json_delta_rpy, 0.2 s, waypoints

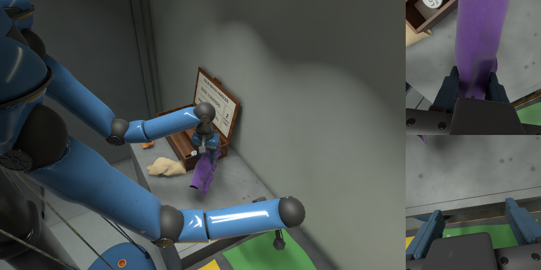R 546 -301 126, 0 56 -83, 100 -3 -2, 94. L 538 -28 156, 4 -1 -100, 67 -74 3, 40. Base. Camera 171 -632 880, 38 66 -65, 87 -50 0

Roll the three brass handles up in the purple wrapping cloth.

{"right": {"position": {"x": -0.5, "y": 0.0, "z": 0.1}}, "left": {"position": {"x": 1.1, "y": 12.1, "z": 3.0}, "rotation": {"roll": 0.6, "pitch": -0.1, "yaw": -7.1}, "grip": 0.33}, "base": {"forward": 0.0, "left": 0.1, "turn_left": 0.0}}
